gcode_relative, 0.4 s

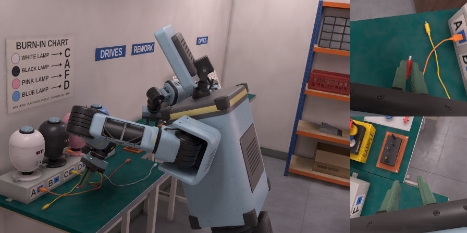R 457 -382 183, 21 -40 -89, -88 -47 0, 34. L 473 195 86, 21 45 -87, 91 -41 0, 10. Base. Camera -322 1352 807, 34 -90 -28, -92 -38 10

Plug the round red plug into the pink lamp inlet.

T2 G91 G1 X-35.0 Y-76.9 Z15.3 A-0.2 B0.1 C-14.6 S0.0
